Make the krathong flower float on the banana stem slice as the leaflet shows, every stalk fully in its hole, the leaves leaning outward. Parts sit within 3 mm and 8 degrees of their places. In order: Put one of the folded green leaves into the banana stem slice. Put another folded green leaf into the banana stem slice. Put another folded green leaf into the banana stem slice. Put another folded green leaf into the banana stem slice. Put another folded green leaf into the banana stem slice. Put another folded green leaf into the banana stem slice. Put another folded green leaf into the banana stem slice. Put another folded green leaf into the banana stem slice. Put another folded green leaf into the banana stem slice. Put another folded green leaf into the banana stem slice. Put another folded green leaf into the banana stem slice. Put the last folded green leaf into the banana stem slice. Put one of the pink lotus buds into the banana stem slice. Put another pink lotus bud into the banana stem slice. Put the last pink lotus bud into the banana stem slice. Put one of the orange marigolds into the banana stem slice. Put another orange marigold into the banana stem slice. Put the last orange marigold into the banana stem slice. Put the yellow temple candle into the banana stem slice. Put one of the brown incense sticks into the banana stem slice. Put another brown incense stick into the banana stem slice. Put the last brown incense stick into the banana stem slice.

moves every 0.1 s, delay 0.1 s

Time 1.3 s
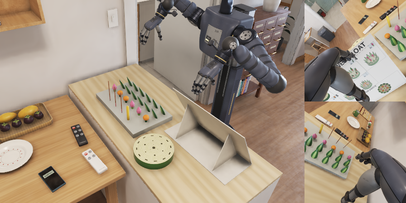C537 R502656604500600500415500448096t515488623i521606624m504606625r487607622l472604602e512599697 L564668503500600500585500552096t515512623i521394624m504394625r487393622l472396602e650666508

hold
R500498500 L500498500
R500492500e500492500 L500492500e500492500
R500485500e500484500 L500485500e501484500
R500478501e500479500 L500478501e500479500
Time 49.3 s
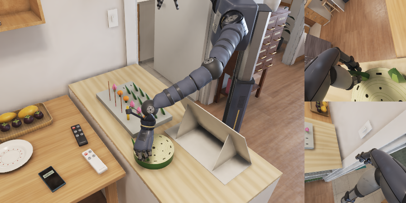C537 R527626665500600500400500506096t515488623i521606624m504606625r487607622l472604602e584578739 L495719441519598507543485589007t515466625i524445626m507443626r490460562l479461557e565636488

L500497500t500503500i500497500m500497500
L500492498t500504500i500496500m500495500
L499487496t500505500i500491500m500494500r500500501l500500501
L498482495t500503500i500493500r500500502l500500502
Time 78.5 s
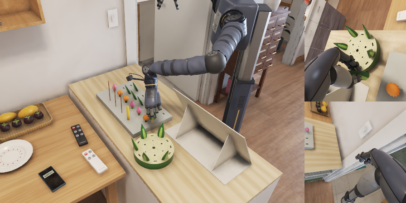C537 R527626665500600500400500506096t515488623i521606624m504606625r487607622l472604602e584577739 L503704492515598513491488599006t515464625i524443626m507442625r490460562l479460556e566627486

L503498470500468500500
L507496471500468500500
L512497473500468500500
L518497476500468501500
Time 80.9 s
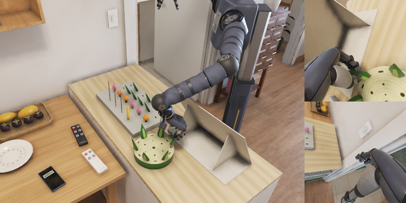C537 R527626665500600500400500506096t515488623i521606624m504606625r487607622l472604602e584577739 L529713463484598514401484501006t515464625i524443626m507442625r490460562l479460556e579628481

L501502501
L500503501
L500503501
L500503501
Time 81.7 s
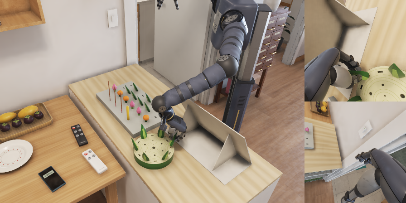C537 R527626665500600500400500506096t515488623i521606624m504606625r487607622l472604602e584577739 L529715464484598514401484501006t515464625i524443626m507442625r490460562l479460556e578629481

hold
L500504500e497499501
L501509500e496499502
L500510500e495503502
L500509500
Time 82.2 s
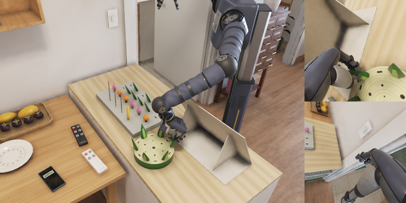C537 R527626665500600500400500506096t515488623i521606624m504606625r487607622l472604602e584577739 L529718464484598514401484501006t515464625i524443626m507442625r490460562l479460556e577630482

L500506500
hold
hold
L500500500t501497499i500501500m500501500
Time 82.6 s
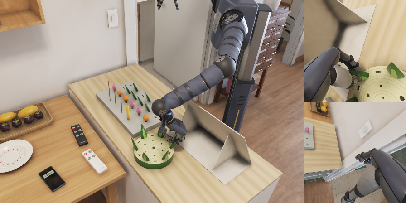C537 R527626665500600500400500506096t515488623i521606624m504606625r487607622l472604602e584577739 L529719464484598514401484501006t515464625i524444626m507442625r490460562l479460556e576630482

L500499500t499500500i500501500m500501500
L500498500t500502500i500498500m500498500
L500496500t500503500i500497500m500497500
L502492500t500504500i500495500m500496500
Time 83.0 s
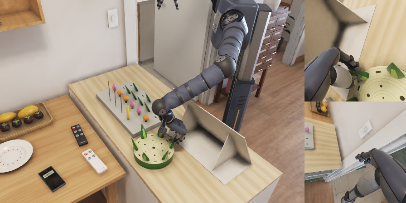C537 R527626665500600500400500506096t515488623i521606624m504606625r487607622l472604602e584577739 L529719464484598514401484501008t515465625i524443626m507441625r490460562l479460556e577630482

L504487501t500506500i500493500m500494500r500500501l500500501
L505482501m500496500r500500502l500500502
L506478501i500497500
L505471504500501500500t500500499r500500502
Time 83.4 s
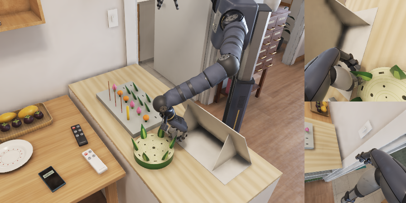C537 R527626665500600500400500506096t515488623i521606624m504606625r487607622l472604602e584577739 L531713464484598514401484501020t515471625i524436626m507436626r490460564l478460558e581626480

L500466509500504500500r500500502l500501501
L486472519500513499500
L471481529501522499500
L465491531501528499500l501500501
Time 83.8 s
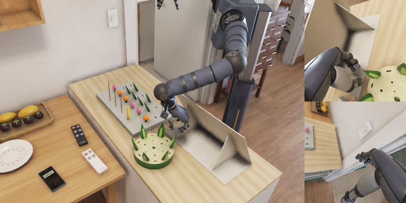C537 R528626665500600500400500506096t515488623i521606624m504606625r487607622l472604602e584577739 L528700470486598516402484514020t515470624i524435626m507436626r490460566l478461559e581624480

L465497528500530499500
L467499527500531499500
L469500528500531499500e472501512
L471500530500531499500e475501512
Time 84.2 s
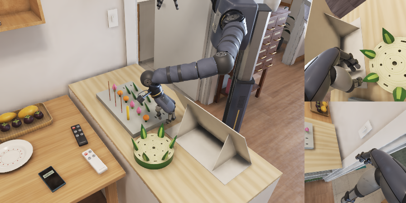C537 R527627665500600500400500506096t515488623i521606624m504606625r487607622l472604602e584577739 L514699482496598521418485555020t515471624i524435626m507436626r490460566l479461560e569626485

L473500532499532500500e479503511
L476501534499532500500e483503510
L477500535500531500500
L480500537500531499500
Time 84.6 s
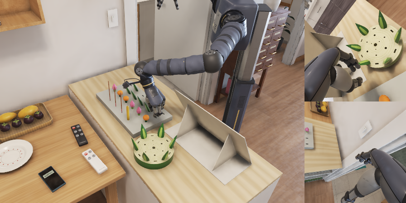C537 R527626665500600500400500506096t515488623i521606624m504606625r487607622l472604602e584577739 L503699496507598519452486587020t515471624i524435626m507436626r490460566l479461560e561627489

L483500538499531500500
L485501539499531500500
L487501540500531500500
L490500541500531500500e488498509
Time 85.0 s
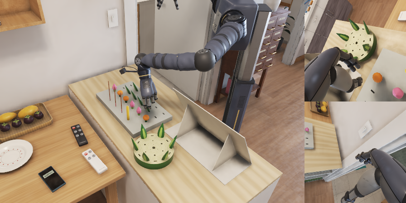C537 R527626665500600500400500506096t515488623i521606624m504606625r487607622l472604602e584577739 L496699512516598513496488599020t515471624i524435626m507436626r490460566l479461560e555629494

L492500541499531500500
L494500542499532500500
L496501542499531500500
L496503542500531500500
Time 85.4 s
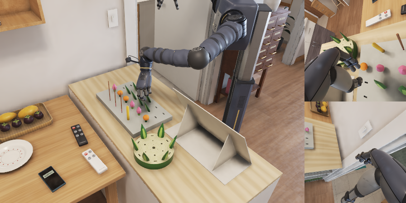C537 R527626665500600500400500506096t515488623i521606624m504606625r487607622l472604602e584577739 L492699530520598503542489590020t515471624i524435626m507436626r490460566l479461560e550628498

L497505542500531500500e489499510
L499509542500527500500
L500513539500521501500
L503518530500512500500
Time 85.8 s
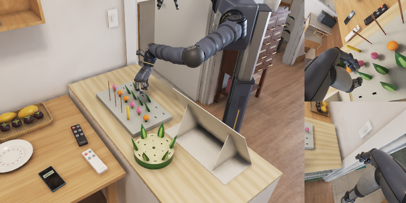C537 R527626665500600500400500506096t515488623i521606624m504606625r487607622l472604602e584577739 L491702547519598494575489565020t515471624i524435626m507436626r490460566l479461560e544630503

L504520519500506500500
L503513509
L502505502
hold
